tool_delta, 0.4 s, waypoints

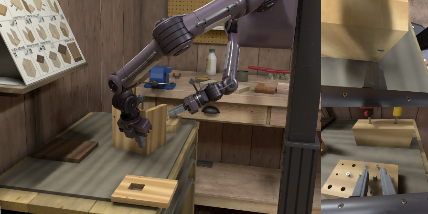R 61 524 1864, -88 47 -2, -2 0 100, 22. L -54 536 1482, 26 86 43, 86 -1 -52, 0. Base. Camera 595, 1 26 97, 100 -2 0

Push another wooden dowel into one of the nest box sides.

R498500500500500500478 L500500500 B500500500
